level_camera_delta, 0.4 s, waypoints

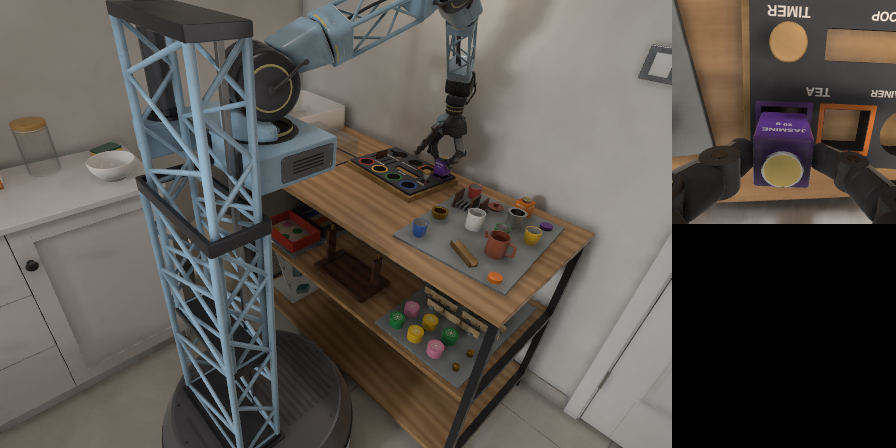R 428 621 1393, 0 100 1, -59 0 80, 38, tips 0 -33 175, 30 106 171, 0 29 178, -30 95 176. Base. Camera 1499, 3 55 83, 100 -5 0

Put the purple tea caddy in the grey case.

R498505500501500498485t500513496i500502499m500481494r500500500 B500500500
